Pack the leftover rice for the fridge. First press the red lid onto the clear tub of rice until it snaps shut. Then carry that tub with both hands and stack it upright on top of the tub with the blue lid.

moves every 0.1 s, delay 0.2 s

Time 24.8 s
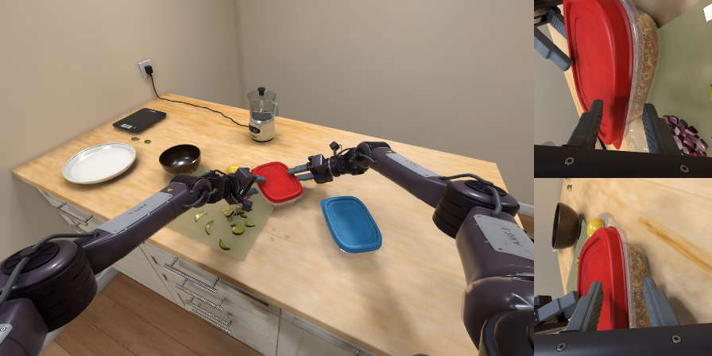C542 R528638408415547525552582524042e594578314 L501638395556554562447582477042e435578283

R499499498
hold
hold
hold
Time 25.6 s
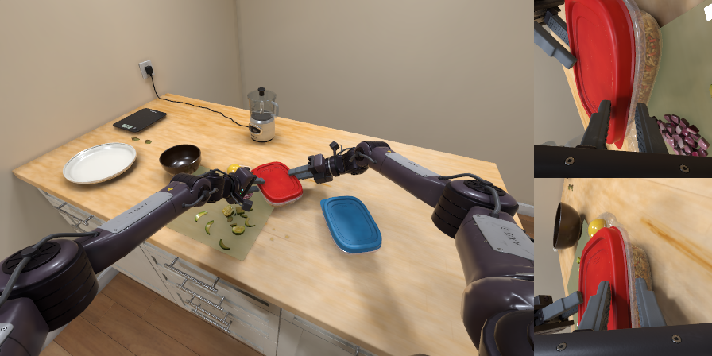C542 R528638408415546525552582524026e594578315 L501638396556554563447582477026e436578283

R500500498500501499506
hold
hold
hold
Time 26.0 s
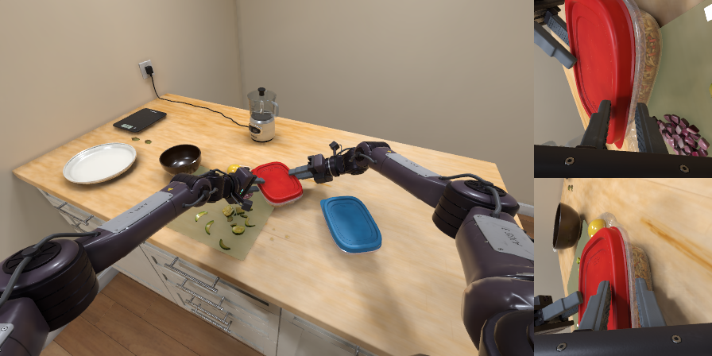C542 R528638408415546525552582524026e594578315 L501638396557554562447582477026e436578283

hold
hold
hold
R500492498 L499493497
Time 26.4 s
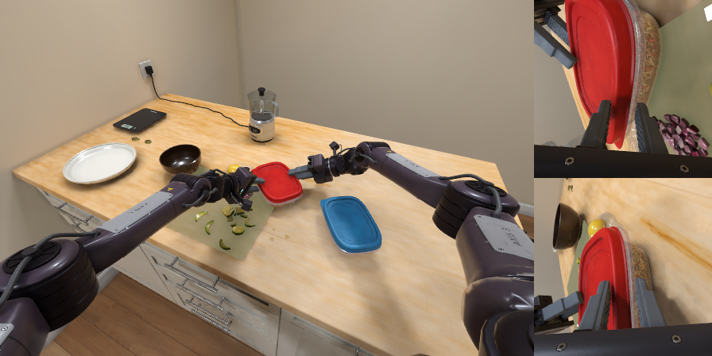C542 R528638408415546525552582524026e594578315 L501638396557554562447582477026e436578283

R501484497 L499484497
R505476494 L502476495
R509474489500501500500 L507474490500501500500
R516470484500502500500 L513470486500502500500
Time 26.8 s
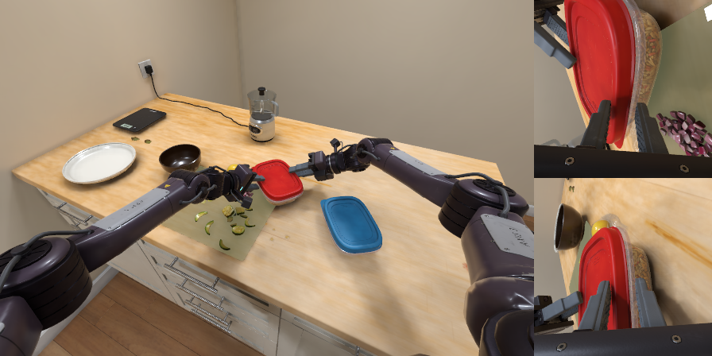C542 R529632407416547525553582523026e598576312 L502633395556554562447582477026e433576282

R522468479500503500500 L519468482500503500500
R528473474500504501500 L524473478501504499500
R532482470501504500500 L529481475501505499500
R535489468501504500500 L531489473500505499500e504510499
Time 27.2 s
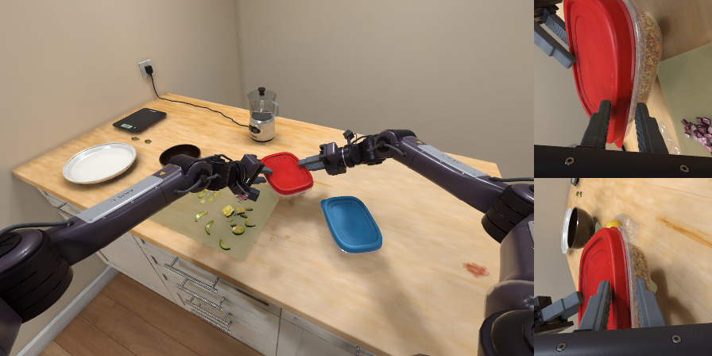C542 R538620399417547529553582521026e612571302 L510621388559555560446581479026e429571282

R536495467500505500500 L532495472500505499500
R536498466500505500500 L533498472500505499500
R536498466500505500500 L533498471501505499500
R537498465500504499500 L534498471501505499500
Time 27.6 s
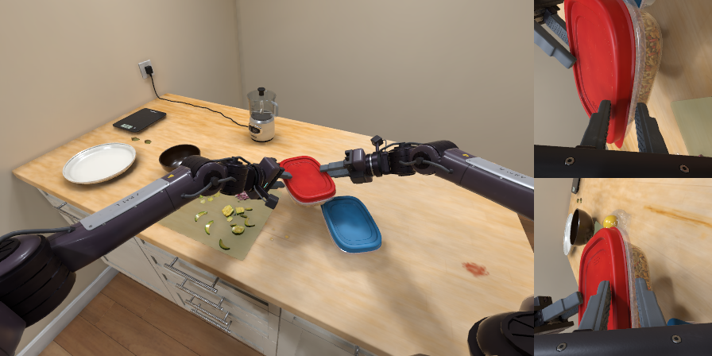C542 R553618386419546536554582517026e626561285 L525618377563555555444581483026e430575282

R537498465500504499500e509470470 L534498471500506499500e514511501
R535498466500505500500e506475471 L532498472500505500500e514511500
R533498469501505500500 L530498474501504499500e513508501
R527500474 L525500478500504499500
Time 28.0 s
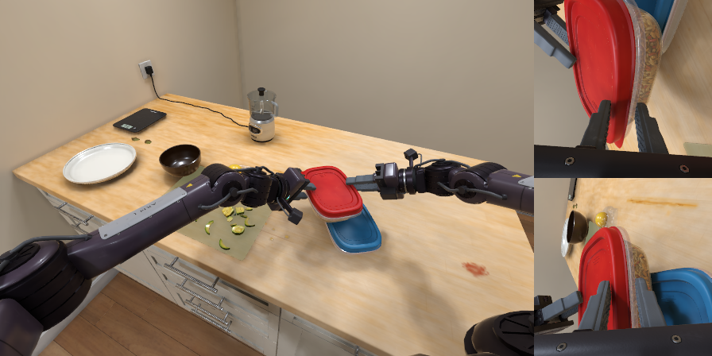C542 R569618371422546542556582513026e630546271 L540618365567555550443581488026e434579283

R521502480500503499500 L519502483500503499500
R516505484 L514505487500502499500
R512506487500502500500 L511506490500502500500
R507504492 L506503494
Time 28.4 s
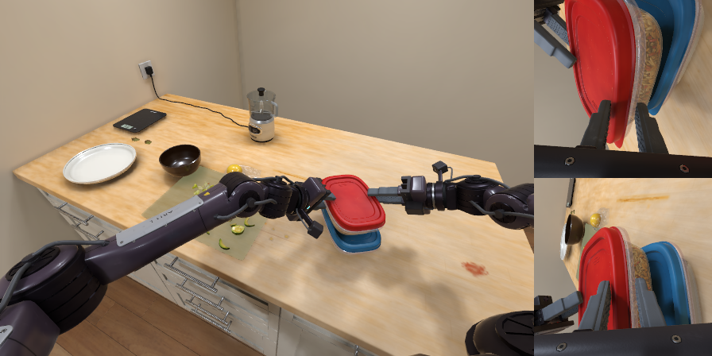C542 R579619363424546546556582510026e630540264 L550619358570554547443582491026e438581283

R502500496 L501500497
hold
hold
hold
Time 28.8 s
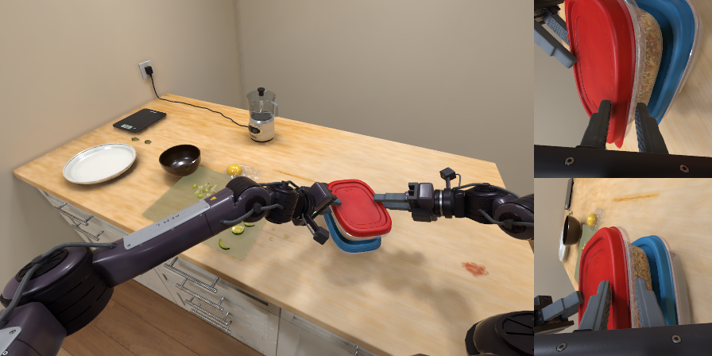C542 R581620361425546547556582509026e630539263 L551620356570554546443581491026e439581283

hold
R500502499501499499500 L498502500501499499500
R499504500 L498505500
R499505500 L498505500
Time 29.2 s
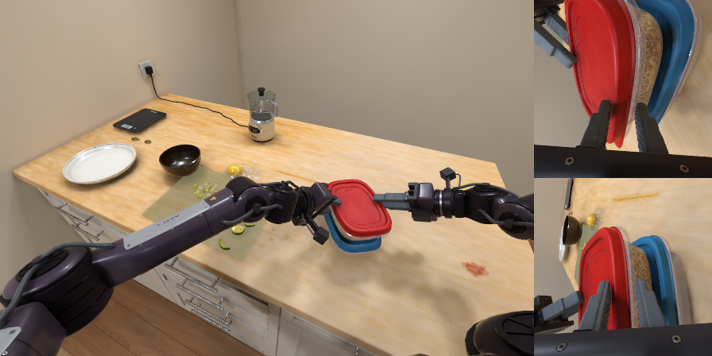C542 R581620361425546547557582510026e630540263 L551621357571554546443582492026e439582283

R499504499 L498504499
R500504498 L499504498
R500503498 L499503498
R500501498
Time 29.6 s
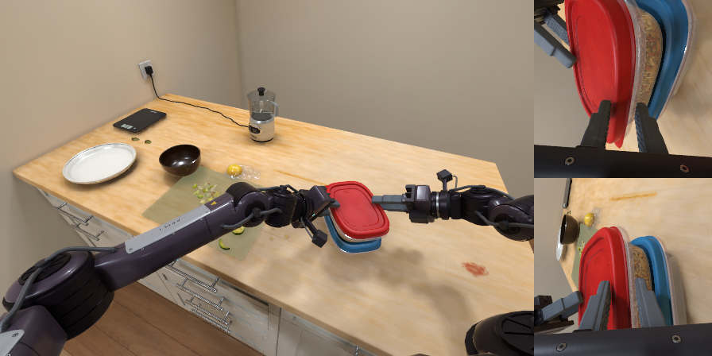C542 R581623361425546546557582510026e631541265 L551623357570554546443582492026e439583282

L498500499
hold
hold
R500499498501500499516 L498500499500500499516
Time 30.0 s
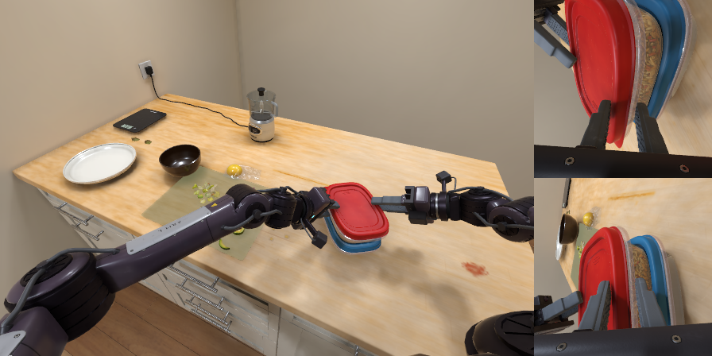C542 R581624361425547546557582510026e631541265 L551624357571554546443582492026e439584282

hold
hold
hold
R499499499
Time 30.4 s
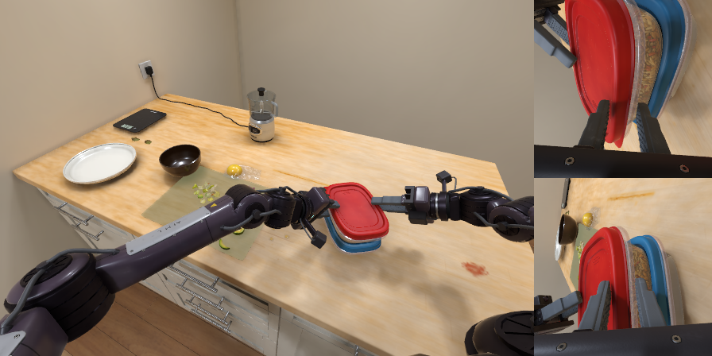C542 R581624361425547547557581510030e631541265 L551624357571553546444582492042e439584282

hold
R505494499 L496496497
R515487500 L489491497e492494501
R522485497501500498500 L484488496
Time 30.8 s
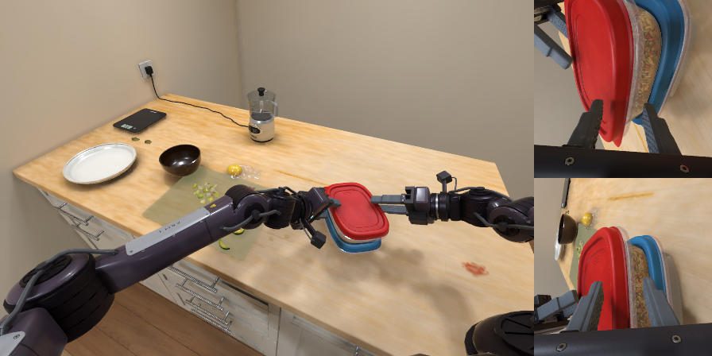C542 R582623361425547547557581511042e630541264 L550624357571553546444582492042e438584282

R524490489503501496500 L483487495
R521500477506503492500 L482487495
R515511467508504488500 L481488493
R512517461509504486500 L478489490
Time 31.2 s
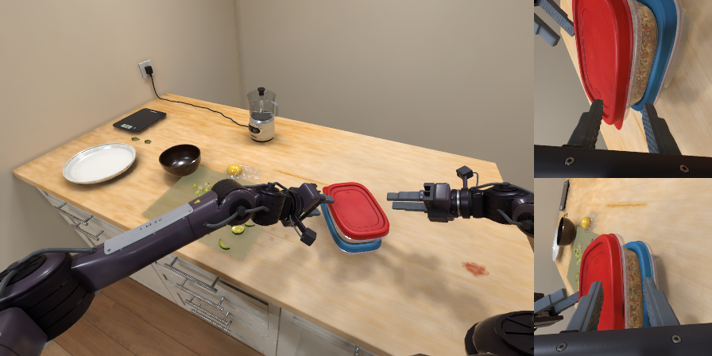C542 R592620357429550551563577513042e630535258 L543618356571553546444582492042e431582281

R511518459510504486500 L475491486e478497492
R509518462510505486500 L474491484e475495490
R505518465510505486500 L473491483
R499517470510504485540e499499494 L472491482
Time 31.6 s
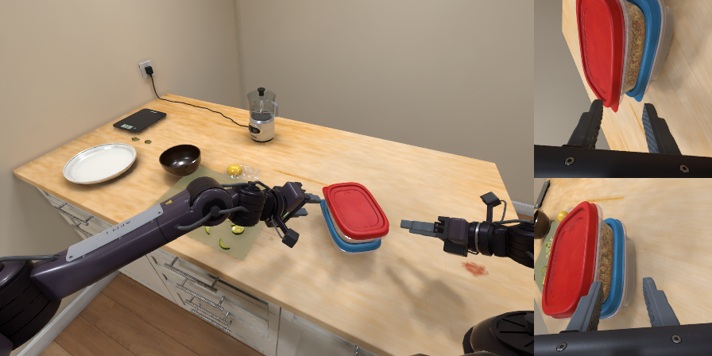C542 R598628340445555563579559518042e627526251 L533614351571553547444582492042e420581277

R492516476510504485540 L472491482
R483515482510505486540 L472491482500500500500
R476515488510505486540 L472492482
R471514492510504485540 L472491483e476493482
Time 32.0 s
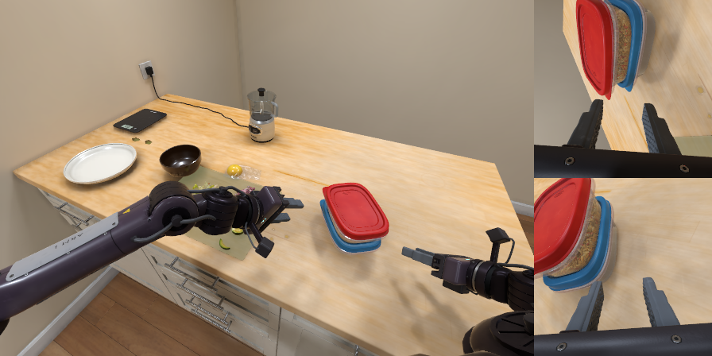C542 R595636330462554575591536519042e628527251 L520611343571553547444582492042e408580270

R468512495510504485540 L472491483
R467512496510504486540e507550545 L474491483
R468512496510504486528e499563559 L476492484
R472511498508504489500e492562552 L480493487
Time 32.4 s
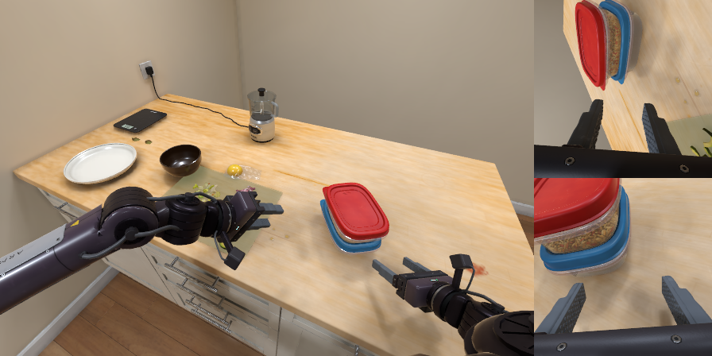C542 R581642328479548585598512517083e632544264 L509607336571553547444582492042e398578261

R476511505504503494500 L484495490
R484508507 L490497492
R493502504501500499500 L496498495
hold
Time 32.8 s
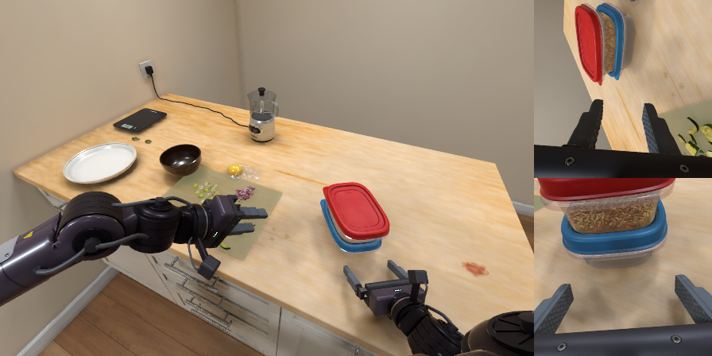C542 R571647329488544589599500513110e628564280 L502605331571553547444582492042e393576254

L500499499
hold
R499499499
hold
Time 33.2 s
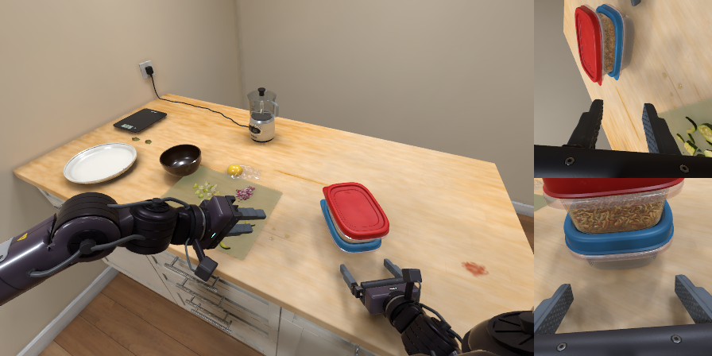C542 R571647329488544589599500514110e628564281 L501604331571553546444582492042e392576254

R499500500
hold
L500500499
hold
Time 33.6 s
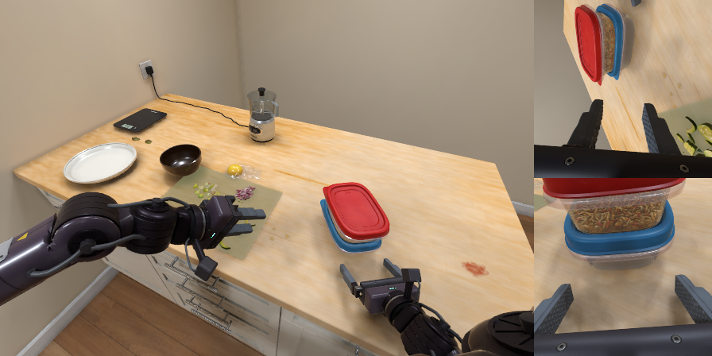C542 R571647330488544589599500514110e628564281 L502604331571553546444582492042e393576254

hold
R499500510
R498501520
R497502521 L499499499
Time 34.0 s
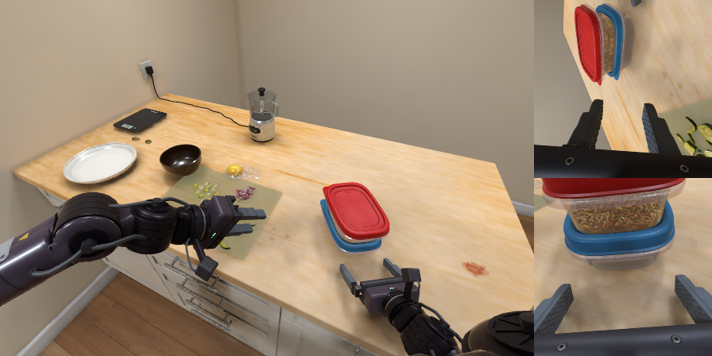C542 R571647332488544589599500514110e628564281 L502605331571553546444582492042e393576254

R497501518
R497500517
R498500514
R498499507
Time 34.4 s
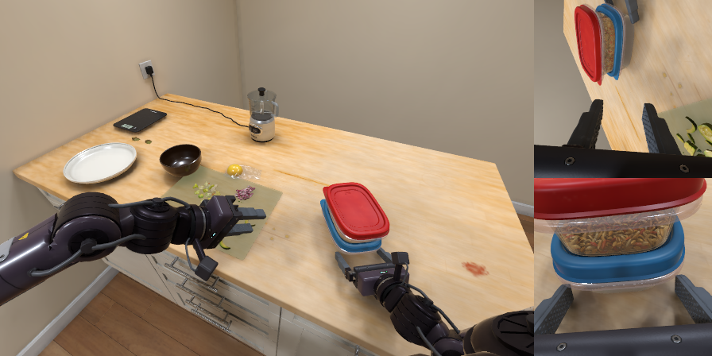C542 R570648341488544589599500514110e628563281 L502605331571553546444582492042e393576254

R499499501
hold
R500499498501500500497
R500499498501500500497
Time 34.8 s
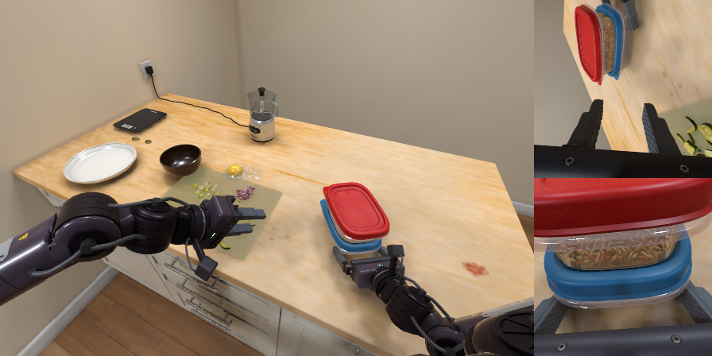C542 R569648343488544589599500514110e628563281 L502605331571553546444582492042e393576254

hold
R499499499500500500497
hold
R499499499500500500497
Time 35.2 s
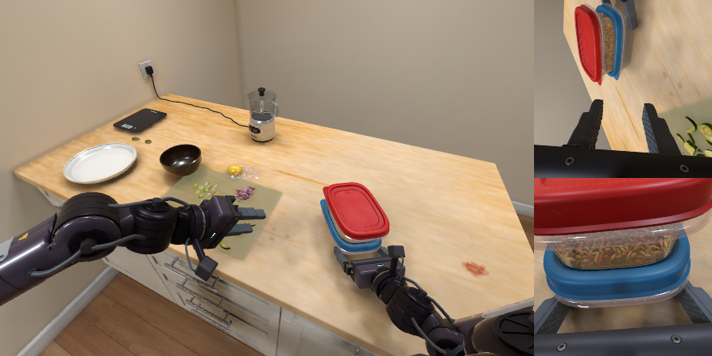C542 R569648343488543589599500514104e628563281 L502605331571553546444582492042e393576254

hold
R499499498500500500497
hold
R500499498500500500497
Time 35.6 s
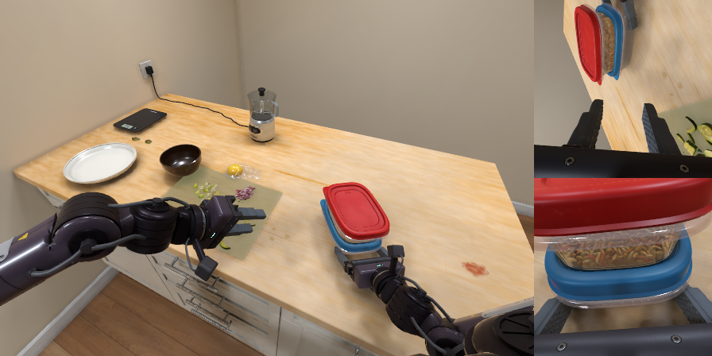C542 R569648343488543589599500514099e628563281 L502605331571553546444582492042e393576254

hold
R499499499500500500497
R499499499500500500497
R499499499500500500497
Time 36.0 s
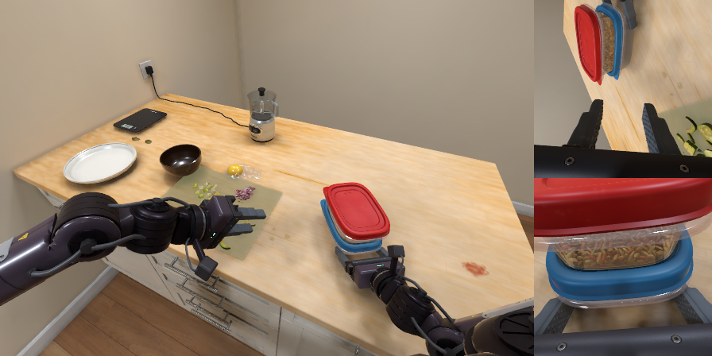C542 R569648343488544589599500514097e628563281 L502605331571553546444582492042e393576254

R501499501500500500497
R506499513500501500497
R512499526500502500497
R516499534500502500497
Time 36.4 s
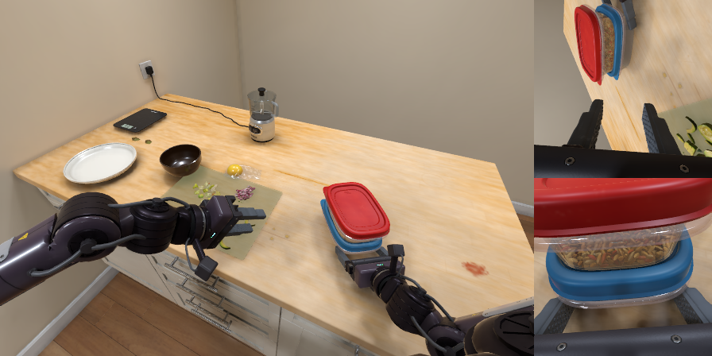C542 R570648346488544589599500513097e628562281 L502604331571553546444582492042e393576254

R518499536501502500497
R518499537501503500500
R517498537500503500497
R517498536500503500500
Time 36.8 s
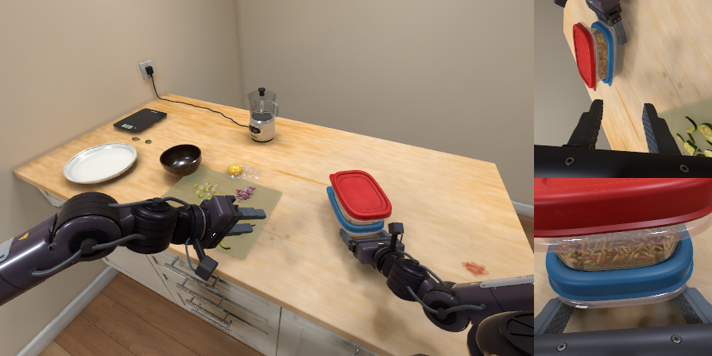C542 R578648362491544590600500510097e629559279 L502605331571553546444582492042e393576254

R517498536501502500497
R517498536501502500497
R517498537500503500497
R517498537500503499500
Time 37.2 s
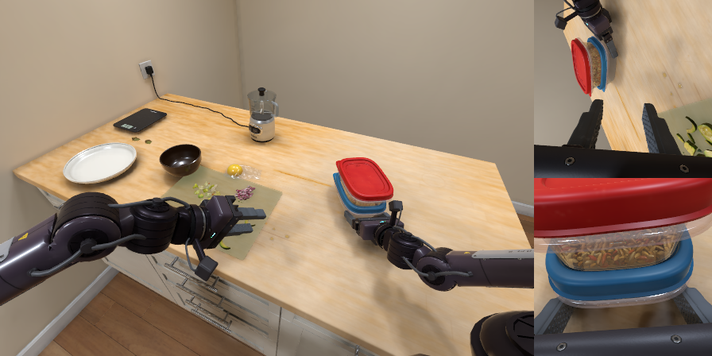C542 R586648379494544590600500506097e628560281 L502605331571553546444582492042e393576254

R517498536501503499497
R517498536501503500497
R517498536500502500497
R517497536500502500497
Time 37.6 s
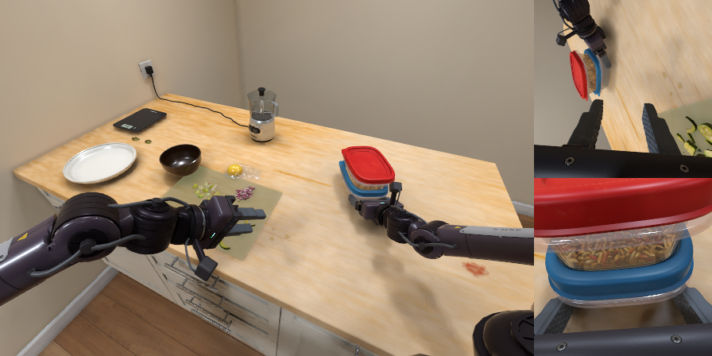C542 R594648396498544590600500502097e625564287 L501605331571553546444582492042e393576254

R517497536501503500497
R516498536501503499497
R516497536500503499497
R517497535
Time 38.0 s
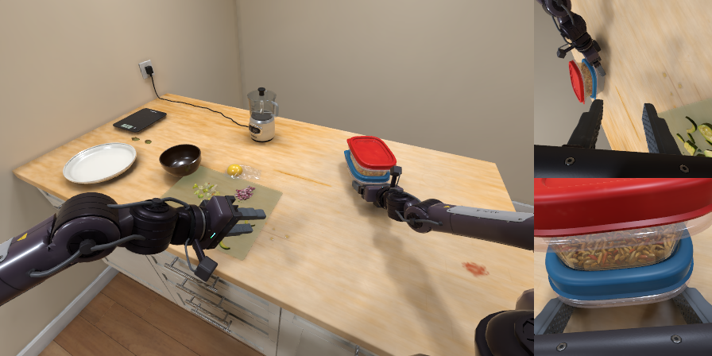C542 R601648413501544590600500498097e620569294 L501605331571553546444582492042e392576253

R517497534501502500497
R515498530501503500497
R511497524501502500513
R505497513501501499500
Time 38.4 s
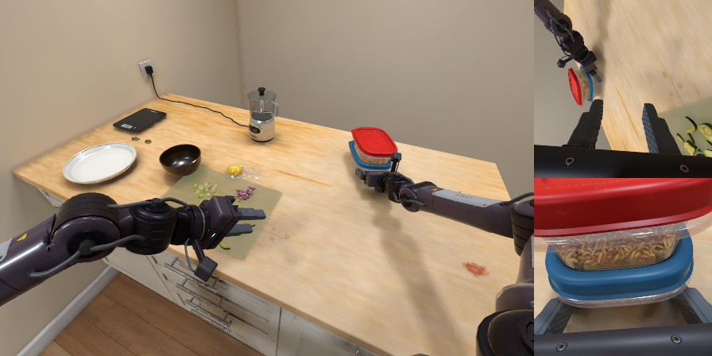C542 R609648429504544590600501495097e611575303 L501605331571553546444582492042e392576253

R501497502
hold
hold
R500498498500500500500
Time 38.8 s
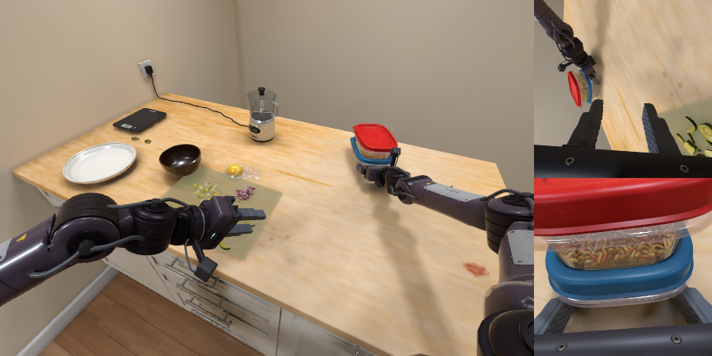C542 R610648433505544590600500494104e608576305 L501604331571553546444582492042e392576253

hold
R499499499
hold
hold
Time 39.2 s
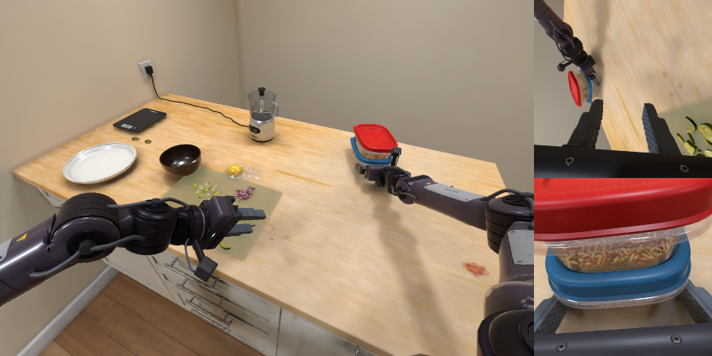C542 R611648433505544590600500494110e608576305 L501605331571553546444582492042e392576253

hold
hold
hold
hold
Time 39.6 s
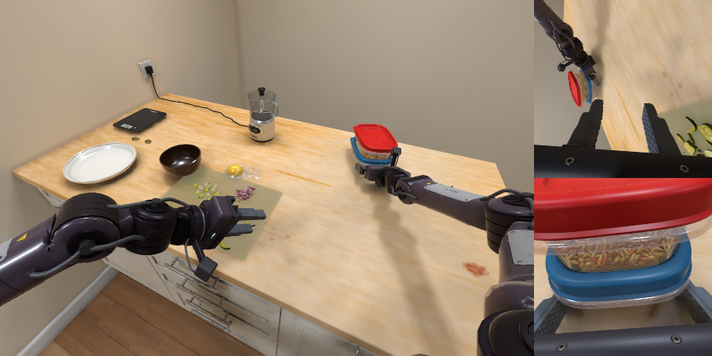C542 R610648433505544590600500494110e608576305 L502604331571553546444582492042e392576253

R499498498
hold
hold
R499498487
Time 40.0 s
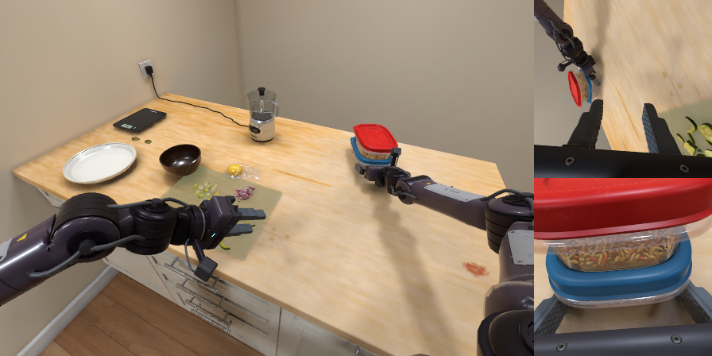C542 R610648433505544590600500494110e608576305 L501604331571553546444582492042e392576253

R498497475
R498495470
R498493470
R497489471
